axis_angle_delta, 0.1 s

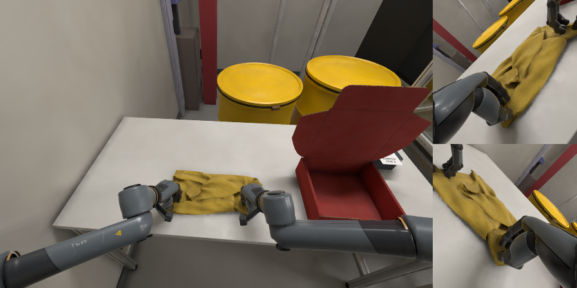R 459 -64 25, 0 0 -100, 93 37 0, 11, tips 17 34 123, 25 60 124, 6 62 124, -13 57 121. L 438 202 25, -1 -1 -100, -97 23 0, 15, tips 17 -31 123, 25 -63 124, 6 -63 124, -14 -63 121. Base. Head 7 46. Camera 130 10 669, 69 8 -72, 12 -99 0

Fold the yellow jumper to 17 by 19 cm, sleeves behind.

right position: 0.0 0.0 -0.3; gripper: 1.1; thumb: 0.0 0.0 0.0; index: 0.0 0.0 0.0; middle: 0.0 0.0 0.0; ring: 0.0 0.0 0.0
left position: 0.0 0.0 -0.2; rotation: -0.04 0.19 -0.98 0.1; gripper: 1.6; thumb: 0.0 0.0 0.0; index: 0.0 0.0 0.0; middle: 0.0 0.0 0.0; ring: 0.0 0.0 0.0
base: 0.0 0.0 0.0
